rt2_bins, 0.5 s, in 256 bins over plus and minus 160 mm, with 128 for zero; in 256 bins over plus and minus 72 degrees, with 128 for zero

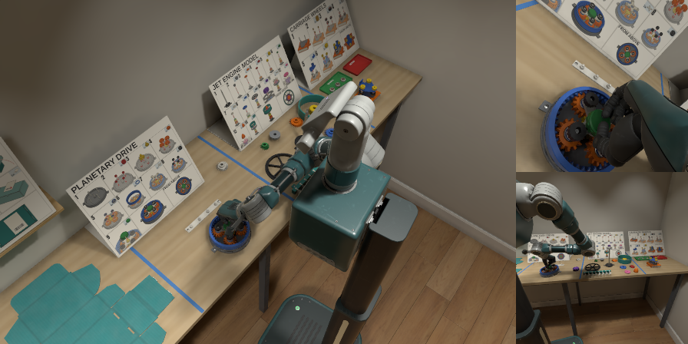R 380 6 52, 1 1 -100, 99 -13 1, 0, tips 17 37 102, 19 58 103, 6 43 73, -10 40 65, -21 39 59. Base. Camera -124 603 1351, 33 -52 -79, -84 -54 0

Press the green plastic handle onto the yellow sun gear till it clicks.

0 129 128 135 128 128 128 255 128 125 129 127 131 129 128 128 128 128 128 128 128 128 128 128 128 128
